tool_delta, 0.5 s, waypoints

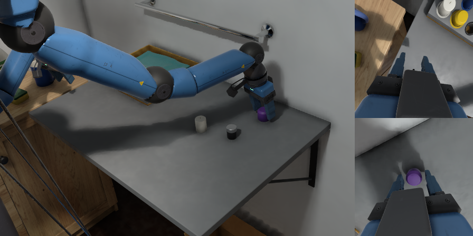R 186 812 1172, 18 98 11, 52 0 -85, 58. L -513 754 1425, 18 93 33, 88 0 -48, 46. Base. Camera 846, -7 57 82, 99 12 0

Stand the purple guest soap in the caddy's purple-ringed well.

R500500503500500500486 L500500500 B500500500
